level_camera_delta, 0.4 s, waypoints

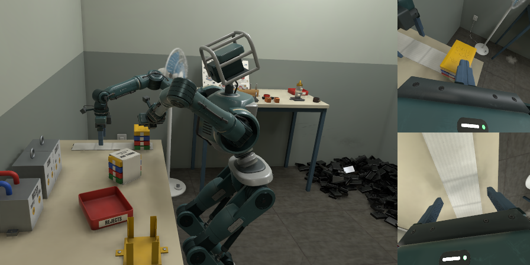R -428 598 1480, -1 100 0, -17 0 99, 104. L -217 510 1474, -34 55 76, 91 -1 42, 0. Base. Camera 641, 2 34 94, 100 -6 0

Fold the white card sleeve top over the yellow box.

R503531498500499500500 L497518503500500500501 B500500500
